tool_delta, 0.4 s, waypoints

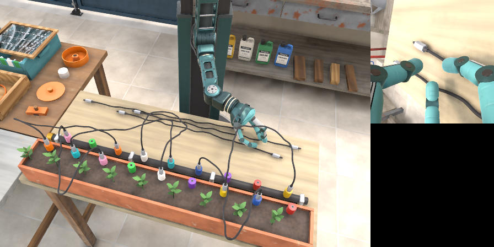R 275 940 682, 59 65 -47, -50 76 41, 30, tips 0 -23 153, 20 12 153, -20 11 153. Base. Camera 982, 0 78 63, 100 0 0

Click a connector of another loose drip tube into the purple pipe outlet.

R500492508500500500501t500500500i500500500m499501500 B500500500
